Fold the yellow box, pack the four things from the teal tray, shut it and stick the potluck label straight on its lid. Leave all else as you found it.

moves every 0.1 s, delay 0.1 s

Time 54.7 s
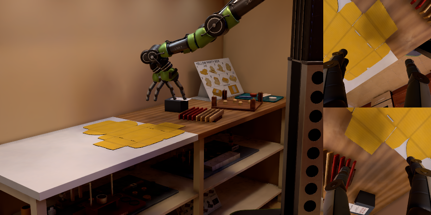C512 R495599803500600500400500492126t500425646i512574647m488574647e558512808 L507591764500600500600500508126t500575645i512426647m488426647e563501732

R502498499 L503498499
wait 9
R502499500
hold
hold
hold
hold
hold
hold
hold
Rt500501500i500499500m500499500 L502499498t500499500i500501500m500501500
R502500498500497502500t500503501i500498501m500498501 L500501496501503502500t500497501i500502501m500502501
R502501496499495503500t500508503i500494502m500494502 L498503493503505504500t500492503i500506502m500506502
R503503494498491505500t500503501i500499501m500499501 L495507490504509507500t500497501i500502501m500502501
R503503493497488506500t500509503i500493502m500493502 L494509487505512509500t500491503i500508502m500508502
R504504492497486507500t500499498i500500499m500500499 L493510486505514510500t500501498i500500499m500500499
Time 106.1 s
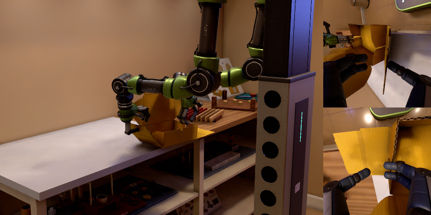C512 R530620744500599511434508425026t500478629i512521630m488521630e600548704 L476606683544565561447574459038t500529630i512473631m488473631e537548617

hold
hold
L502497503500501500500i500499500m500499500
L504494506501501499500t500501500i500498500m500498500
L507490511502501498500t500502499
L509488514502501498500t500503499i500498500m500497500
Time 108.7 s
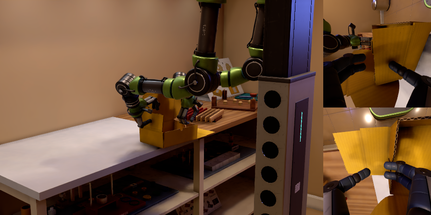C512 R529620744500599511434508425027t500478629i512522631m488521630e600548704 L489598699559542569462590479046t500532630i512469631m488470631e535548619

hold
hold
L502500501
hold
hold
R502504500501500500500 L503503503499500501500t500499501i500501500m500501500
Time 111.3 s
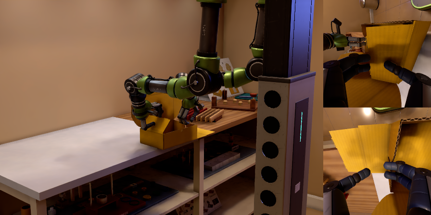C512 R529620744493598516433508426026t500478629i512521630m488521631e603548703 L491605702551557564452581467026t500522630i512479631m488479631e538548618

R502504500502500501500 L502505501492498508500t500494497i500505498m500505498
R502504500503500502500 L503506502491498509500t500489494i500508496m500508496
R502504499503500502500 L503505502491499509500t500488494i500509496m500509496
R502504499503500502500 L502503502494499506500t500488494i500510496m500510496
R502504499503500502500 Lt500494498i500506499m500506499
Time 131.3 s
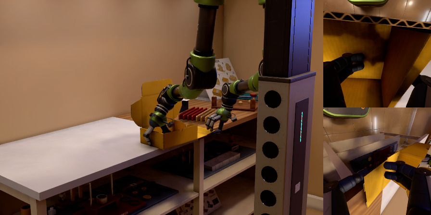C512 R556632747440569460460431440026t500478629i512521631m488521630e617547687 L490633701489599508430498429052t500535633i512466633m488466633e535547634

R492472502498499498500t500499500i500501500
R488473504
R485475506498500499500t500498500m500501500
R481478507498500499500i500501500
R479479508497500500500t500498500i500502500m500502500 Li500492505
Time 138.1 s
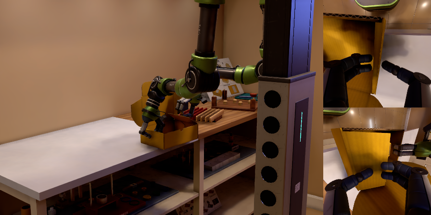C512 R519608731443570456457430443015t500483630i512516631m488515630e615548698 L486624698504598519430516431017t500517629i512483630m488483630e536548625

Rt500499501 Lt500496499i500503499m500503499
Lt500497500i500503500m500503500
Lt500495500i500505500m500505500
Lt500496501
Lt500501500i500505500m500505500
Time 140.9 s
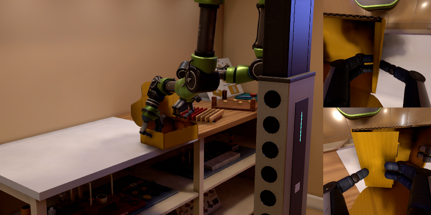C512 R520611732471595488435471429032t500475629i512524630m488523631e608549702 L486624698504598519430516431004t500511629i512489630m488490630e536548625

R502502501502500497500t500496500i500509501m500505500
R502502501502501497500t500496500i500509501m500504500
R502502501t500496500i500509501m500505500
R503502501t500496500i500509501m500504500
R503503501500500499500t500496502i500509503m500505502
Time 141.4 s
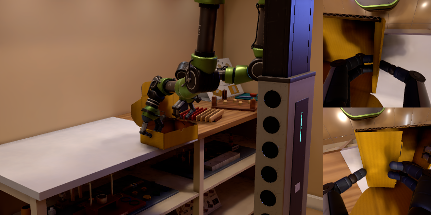C512 R521612733475596490434476429045t500469629i512533630m488529631e606549703 L486624698504598519430516431004t500511629i512489630m488490630e536548625

R503503501t500495504i500509506m500505504
R503504501t500496504i500507506
R502508501499500500500i500505506
R501513500498500500500i500502504m500501501
R500518499497500500500i500499503
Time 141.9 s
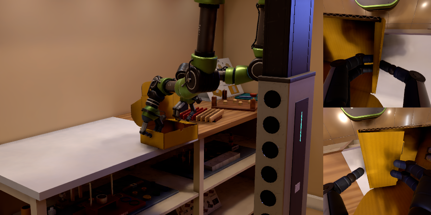C512 R522614734476596489434476429058t500464633i512542636m488535634e606549703 L486624698504598519430516431004t500511629i512489630m488490630e536548625

R500520499497500500500i500496500m500499500
R500522499t500503499i500493499m500497499
R501522500499500499500t500507499i500490499m500495499
R501521501500500497500t500512496i500487498m500492498
R502519502502500494500t500507498i500491499m500495499
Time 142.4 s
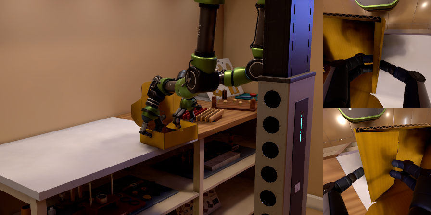C512 R522623734477596486434473430051t500467633i512537637m488532634e604548703 L486624698504598519430516431004t500511629i512489630m488490630e536548625

R502517501504500493500t500502499i500496499m500498499
R502515501505500494500t500501499i500498497m500497497
R502513501504500494500t500503497i500497494m500496497
R503511502504501495500m500496497
Rt500504498i500495496m500496499
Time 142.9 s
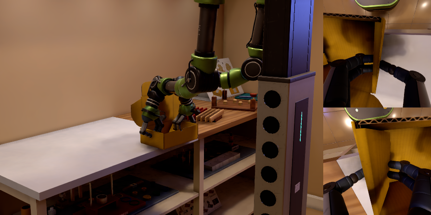C512 R523630735485598490432483429039t500472630i512529632m488528631e599548705 L486624698504598519430516431004t500511629i512489630m488490630e536548625

R502503500502500498500t500504499i500495498m500495499
Rt500504499
Rt500504499i500496499m500495499 Lt500491495i500508496m500508495
Rt500505499i500496499m500495499
R501500500t500505499i500495499m500495500
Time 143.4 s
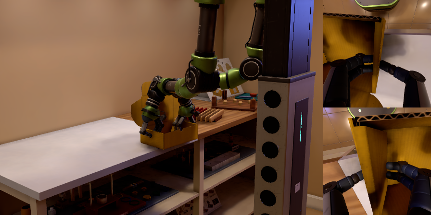C512 R523631735488599492431486429032t500476628i512525629m488524630e597548705 L486624698504598519430516431004t500511629i512490630m488490630e536548625

Rt500506498m500495499
R501501501t500506498i500495498m500494499
R502501501t500507498i500494498m500494499
Rt500507498i500494498m500494499 L501499500
R502501500t500507498i500494498m500494498
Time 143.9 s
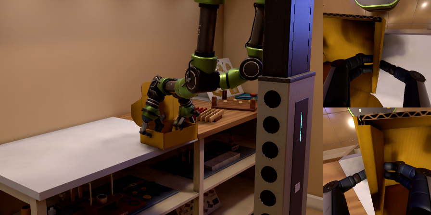C512 R523631736488599492431486429023t500480628i512520628m488520630e597548705 L486624698504598519430516431004t500511629i512490630m488490630e536548625

R502501501t500507498i500494498m500493498
R503501501t500508498i500493498
R503501501i500492497m500492498
R503501501496500503500t500509497i500491496m500492497
R502500501493500507500t500509496m500490496
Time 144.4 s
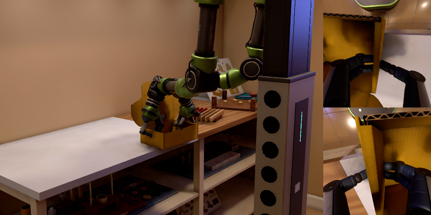C512 R524631736487599492431486429021t500481628i512520629m488519631e598548705 L486624698504598519430516431004t500511629i512490630m488490630e536548625

R503500501490500510500t500510496i500490495
R502499501489500511500i500489495m500489496
R502498501488499512500i500488494
R502497500488499512500t500509497i500487493m500488494
R502497500488499512500t500509497i500487493m500488494
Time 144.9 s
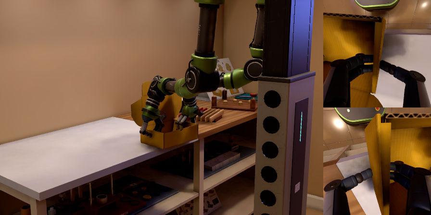C512 R524631736474594478435466432016t500484627i512518629m488517631e603548704 L486623698504598519430516431004t500511629i512490630m488490630e536548625

R501497500489500512500t500509497i500487492m500488494
Rt500509497i500487492
R500498500496500505500t500510498m500491496
Rt500510497i500489494m500492497
Rt500511496i500488493m500491496
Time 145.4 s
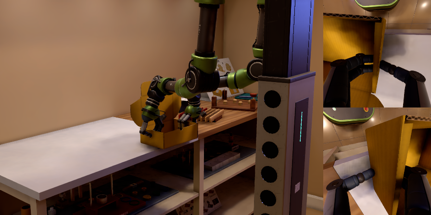C512 R524631736463587467440451437007t500487627i512512627m488511630e607549703 L486623698504598519430516431004t500511629i512490630m488490630e536548625

Rt500511495i500488491m500490494
Rt500512495i500487491
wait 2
R500499499503500497500
R500500498507500493500i500487490
R499501498511500490500
R499501498512500489500
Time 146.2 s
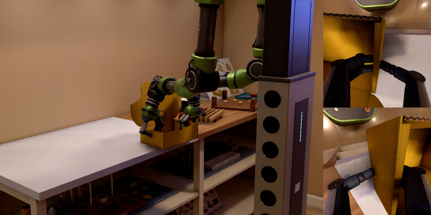C512 R524631737466589470439455435006t500488628i512512628m488511630e606548704 L486623698504598519430516431004t500511629i512490630m488490630e536548625

R499501499512500489500
R500502499511501489500t500509496i500489491m500493496
R500501499508501492500t500507498i500491493m500495498
Rt500505499i500493496m500497499
Rt500502499i500498499m500499500
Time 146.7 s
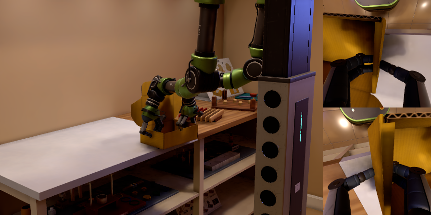C512 R525632737480597485433476430005t500488628i512510626m488510629e602548705 L486624698504598519430516431004t500511629i512490630m488490630e536548625

Rt500500499i500501501m500501500
Rt500498499i500502500m500502500
Ri500502500
hold
Rt500497500i500503500m500503500
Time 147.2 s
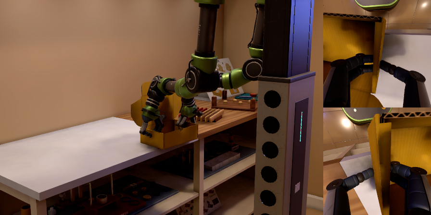C512 R524632737482597486432477430009t500486628i512512626m488512629e601548705 L486624698504598519430516431004t500511629i512490630m488490630e536548625

Ri500502500
Rt500497500i500501500
Ri500499500
Rt500498500i500501501m500503500
R501497500t500498501i500503503m500504501
R502493500499500501500t500496501i500506503m500506501
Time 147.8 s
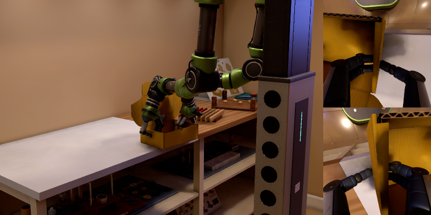C512 R524632737482597486432477430016t500481628i512514627m488515629e601548705 L486624698504598519430516431004t500511629i512490630m488490630e536548625

R502486501i500506503
R503479501
R502471501501500499500i500503501
R502465501502500497500
R503464502503500496500
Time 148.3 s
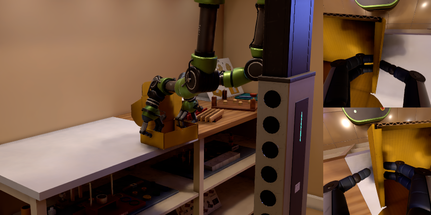C512 R525624737481597486432477430025t500478629i512520630m488520630e603548704 L486624698504598519430516431004t500511629i512490630m488490630e536548625

R506468504504500496500
R509479507
R510490508
R508497507
hold
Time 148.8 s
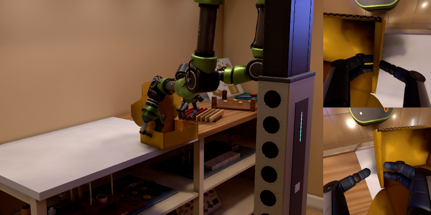C512 R528614740485598490432482429026t500478629i512521630m488521630e605548703 L486624698504598519430516431004t500511629i512490630m488490630e536548625

hold
hold
hold
R500504499
R501508499
R501511499
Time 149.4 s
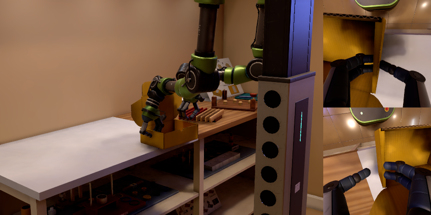C512 R528615741485598490432483429026t500478629i512521630m488521630e605548703 L486624698504598519430516431004t500511629i512490630m488490630e536548625

R501510499
R501509499
R501509500
R501510500i500501502m500501501
R502511500i500501503m500502502
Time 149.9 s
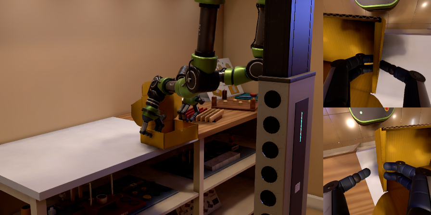C512 R528618740485598490432482429025t500478629i512520628m488520628e605548703 L486623698504598519430516431004t500511629i512490630m488490630e536548625

Ri500501505m500502504
Ri500502506
Rm500503505
Ri500503507
Ri500503508m500504506
hold
Ri500504508m500504506
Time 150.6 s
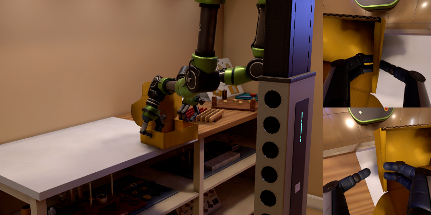C512 R528618740484598489432481429025t500478629i512520628m488520629e605548704 L486623698504598519430516431004t500511629i512490630m488490630e536548625

R502511500i500504508m500505506
R502513500i500504508m500505506 Lt500492496i500508495
R502516500i500505508
R502517500i500505508m500506506
Ri500505509m500506507
R502517500i500506509
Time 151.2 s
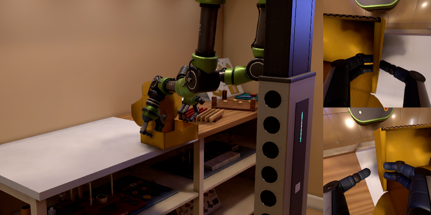C512 R528618740484598489432481429025t500478629i512520628m488520629e605548704 L486623698503598519430516431004t500511629i512490630m488490630e536548625

Ri500506510m500507507
Ri500507510
Rm500508507
hold
Ri500508511m500508508
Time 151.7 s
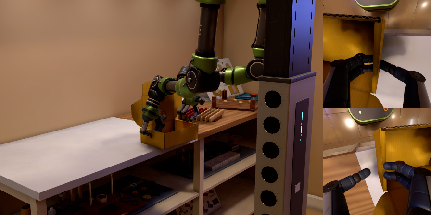C512 R528618740484598489432480429025t500478629i512520629m488520629e605548704 L486623697503598519430516431004t500511629i512490630m488490630e536548625

Rm500509508
R502514500t500499500i500509511
R503507500m500509507
R504497500i500510510m500510507 L499500503
R506483499m500510506 L499500509
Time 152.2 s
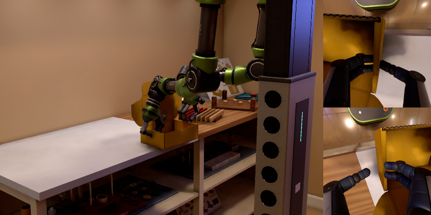C512 R528617740484598489432480429027t500478629i512522630m488521631e605548704 L486623697503598519430516431004t500511629i512490630m488490630e536548625

R509472500502503500500t500497500i500512506m500510502 L500499516500499500500
R514466507502512506500i500505499m500499496 L503499524
R519469513502521513500t500497500i500508501m500505501 L504499529500498500500
R523474519501528517500t500496500i500506499m500504499 L505498533
R523477521501531517500t500495501i500500494m500500496 L504499535500498500500
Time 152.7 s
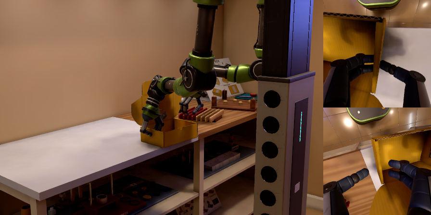C512 R532607743478597492426478437040t500474629i512533638m488531635e611549701 L486624705503598518431515430004t500511629i512490630m488490630e534547631

R522477523501532517500t500495500m500498494 L503499535500498500500
R522477523500532516500t500494501m500499496 L502500535500498500500
R522478523500532516500m500501499 L502500534500498500500
R522478523500533515500t500495504i500502503m500504504 L503499534501498500500
R521478524500533514500i500503503 L503499534501498500500
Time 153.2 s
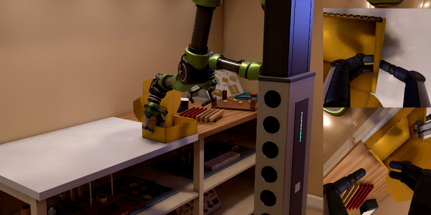C512 R541597753454589509413457475048t500467630i512532632m488532631e621548694 L487624720503598518433515428004t500511629i512490630m488490630e529543645

R521478525500533514500t500495506i500505505m500505506 L503499535501498500500
R521478526499533514500i500503504 L502499535500498500500
R521479527499533514500t500495507i500505507m500504507 L502499533500498500500
R521479528499533514500i500503505m500503505 L502499528
R521479529499533514500t500496507i500504507m500504507 L502499521t500494497i500505497m500505497
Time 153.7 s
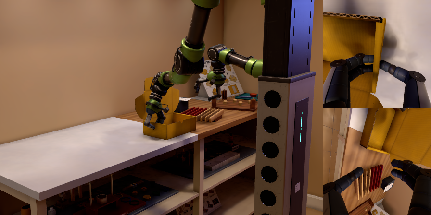C512 R549588765447578532422440517061t500461637i512538639m488539638e623546687 L488624735502598518435515426004t500511629i512490630m488490630e525535662

R521479529499533514500t500497505 L501499511t500499499i500501499m500501499
R520479530499532514500t500495504i500504504m500505504 L501499504t500501500i500499500m500499500
R520480531499532514500i500503502m500503502 Lt500503500i500498500m500498500
R520480532498531514500t500495501i500505501m500505501 Lt500501500i500499500m500499500
R520481533498531514500 Lt500501500i500499500m500499500
